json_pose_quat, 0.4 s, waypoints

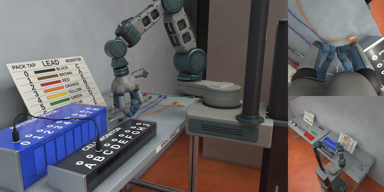R 383 181 60, -14 -17 -98, -13 98 -15, 9, tips 0 -11 151, 8 0 150, 0 17 154, -17 0 154. Base. Camera -119 1043 360, 45 -87 -23, -89 -46 -1
{"arm": {"position": [0.383, 0.181, 0.060], "rotation": [0.077, 0.060, -0.992, 0.079], "gripper": 0.009, "thumb": [0.000, -0.011, 0.151], "index": [0.008, 0.000, 0.150], "middle": [0.000, 0.017, 0.154], "ring": [-0.017, 0.000, 0.154]}, "base": [0.000, 0.000, 0.000]}

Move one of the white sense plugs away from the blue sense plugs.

{"arm": {"position": [0.404, 0.158, 0.160], "rotation": [0.051, 0.064, -0.995, 0.053], "gripper": 0.000, "thumb": [0.000, -0.001, 0.145], "index": [-0.007, 0.000, 0.140], "middle": [0.000, -0.009, 0.138], "ring": [0.009, 0.000, 0.138]}}
